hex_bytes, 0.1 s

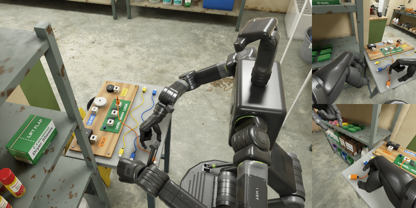R -30 994 670, 12 83 -55, -98 0 -21, 23, tips 15 21 124, 15 73 125, 7 43 74, -10 40 66, -21 39 60. L -88 874 509, 13 82 56, 98 0 -22, 23, tips 15 -20 125, 15 -74 126, 7 -43 74, -10 -40 66, -21 -39 60. Base. Camera 1910, -1 74 68, 100 1 0

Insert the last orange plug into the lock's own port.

7FC8347F5898806726C3D8008008008008008008008008008008008008008008008007FC802800800800C1C800800800800800800800800800800800800800800800800800800
